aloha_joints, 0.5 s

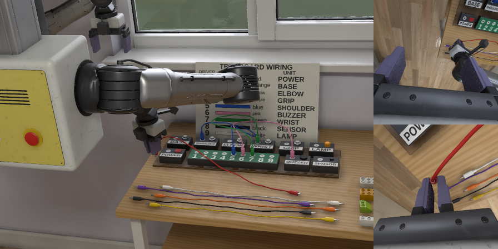R joints 70 40 -101 120 59 -80 111, 400 -147 104, 9 -4 -99, -43 -90 0, 10. L joints 83 11 -64 91 83 -115 78, 506 -7 399, 0 0 -100, 0 -100 0, 94. Torso joints 491. Base. Camera -1072 -758 974, 85 28 -45, 27 -96 -9
[1.450, 0.185, -1.111, 1.594, 1.450, -2.009, 1.355, 1.00, 1.226, 0.695, -1.770, 2.099, 1.023, -1.393, 1.939, 0.11, 0.491, 0.000, 0.000, 0.000]

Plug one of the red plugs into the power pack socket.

[1.452, 0.185, -1.110, 1.590, 1.450, -2.009, 1.352, 1.00, 1.233, 0.689, -1.979, 2.102, 0.406, -1.272, 1.781, 0.00, 0.490, 0.000, 0.000, 0.000]
